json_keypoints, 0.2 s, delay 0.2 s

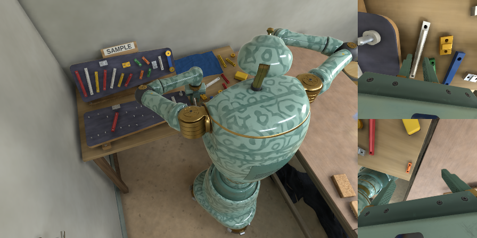R 389 -311 176, 1 1 -100, 56 -83 0, 110. L 415 108 39, 0 0 -100, -18 -98 0, 26. Base. Camera -364 397 1120, 53 -12 -84, -30 -95 -5
{"right": {"points": [387.4, -311.4, 295.6, 352.1, -256.9, 175.5, 425.2, -364.4, 175.6]}, "left": {"points": [414.8, 107.4, 159.1, 410.4, 84.8, 39.1, 418.8, 130.4, 39.2]}, "base": [0.0, 0.0, 0.000]}

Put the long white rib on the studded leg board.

{"right": {"points": [387.5, -311.6, 295.3, 352.2, -257.1, 175.3, 425.2, -364.6, 175.4]}, "left": {"points": [414.6, 107.6, 134.2, 410.4, 84.8, 14.2, 418.8, 130.4, 14.2]}}
